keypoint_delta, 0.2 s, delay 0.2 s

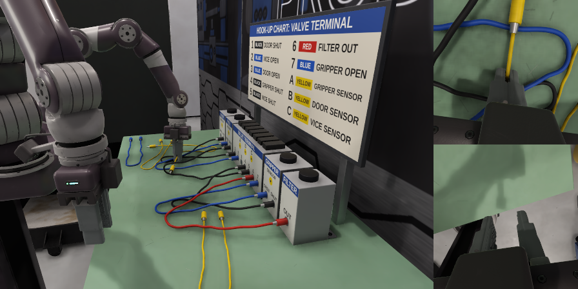R -193 281 373, 1 100 1, 7 0 -100, 30. L -154 424 990, -3 98 -20, -99 1 16, 4. Base. Camera 448, 0 35 94, 100 1 0

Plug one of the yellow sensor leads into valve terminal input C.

R500500501 L467474541503500499495500501 B500500500
